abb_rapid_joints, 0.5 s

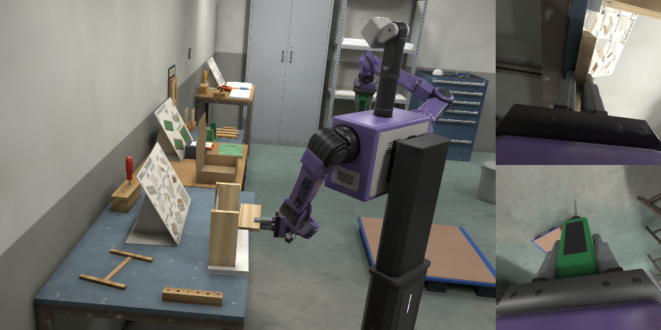R joints 160 78 46 109 39 143 -147, 422 -445 450, 10 -21 -97, 91 41 0, 46. L joints 23 0 100 53 -104 136 161, 468 123 7, 71 71 1, 0 0 100, 14. Torso joints 826. Base. Camera -780 1386 878, 68 -65 -33, -67 -74 7
T_ROB_R: MoveAbsJ [159.9,78.5,46.3,108.9,38.9,143.3,-146.9], vmax, fine, tool0;
T_ROB_R: g_MoveTo 46.2;
T_ROB_L: MoveAbsJ [23.5,0.4,100.1,52.8,-104.3,136.3,160.5], vmax, fine, tool0;
T_ROB_L: g_MoveTo 14.4;
Set_torso [826.4];
Set_base [0.0,0.0,0.0];

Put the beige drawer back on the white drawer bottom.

T_ROB_R: MoveAbsJ [160.1,78.4,46.2,108.9,38.8,143.7,-147.2], vmax, fine, tool0;
T_ROB_R: g_MoveTo 36.1;
T_ROB_L: MoveAbsJ [20.1,4.3,103.9,68.2,-118.3,143.2,138.3], vmax, fine, tool0;
T_ROB_L: g_MoveTo 0.4;
